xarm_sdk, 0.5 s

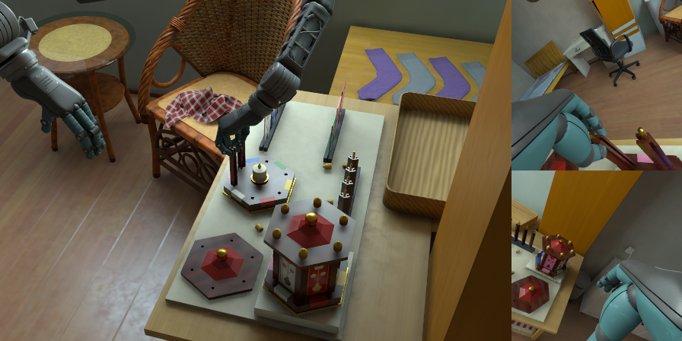R 501 -345 487, 1 -1 -100, 87 50 0, 96, tips 15 -12 123, 21 106 124, 4 106 125, -13 107 122. L 377 62 167, -1 -8 -100, 33 94 -7, 6, tips 15 -36 124, 24 -57 125, 6 -58 125, -10 -43 56. Base. Camera 1364 -538 1165, -60 41 -68, 57 82 -1
right.set_servo_cartesian([501.3, -345.2, 487.0, 179.9, 0.4, 119.7])
right.set_gripper_position(850)
right.move_thumb(15.0, -12.1, 123.1)
right.move_index(21.1, 105.7, 124.2)
right.move_middle(4.0, 106.3, 125.3)
right.move_ring(-12.5, 106.7, 121.6)
left.set_servo_cartesian([376.6, 62.5, 167.2, -175.7, 1.2, 160.6])
left.set_gripper_position(55)
left.move_thumb(14.6, -36.0, 124.0)
left.move_index(24.3, -56.8, 125.2)
left.move_middle(6.1, -57.5, 125.1)
left.move_ring(-10.0, -42.9, 55.7)
base.move(0.0, 0.0, 0.0)

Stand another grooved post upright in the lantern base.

right.set_servo_cartesian([501.4, -345.1, 487.2, 179.9, 0.4, 119.7])
right.move_thumb(14.9, -12.0, 123.1)
left.set_servo_cartesian([376.8, 62.7, 165.2, -175.8, 1.3, 160.6])
left.set_gripper_position(117)
left.move_thumb(14.5, -31.6, 124.0)
left.move_index(24.8, -60.8, 125.1)
left.move_middle(6.2, -61.5, 124.9)
left.move_ring(-10.0, -42.5, 56.0)
base.move(0.1, 0.0, 0.0)
